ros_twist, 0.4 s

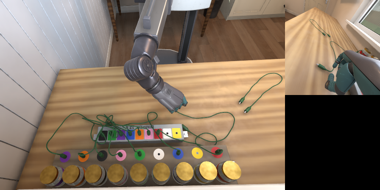R 696 34 37, -15 6 -99, 34 94 0, 7, tips 17 29 104, 18 66 105, 6 36 87, -8 32 78, -18 32 70. Base. Camera 1026 -17 582, -55 -11 -83, -12 99 -5

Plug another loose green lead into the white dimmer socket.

twist: {linear: {x: -0.039, y: 0.034, z: -0.034}, angular: {x: 0.08, y: 0.26, z: 0.00}}
gripper: {position: 0.007}
thumb: {thumb_x: 0.000, thumb_y: 0.000, thumb_z: 0.000}
index: {index_x: 0.000, index_y: 0.000, index_z: 0.000}
middle: {middle_x: 0.000, middle_y: 0.000, middle_z: 0.000}
ring: {ring_x: 0.000, ring_y: 0.000, ring_z: 0.000}
little: {little_x: 0.000, little_y: 0.000, little_z: 0.000}
cmd_vel: {linear: {x: 0.000, y: 0.000}, angular: {z: 0.000}}
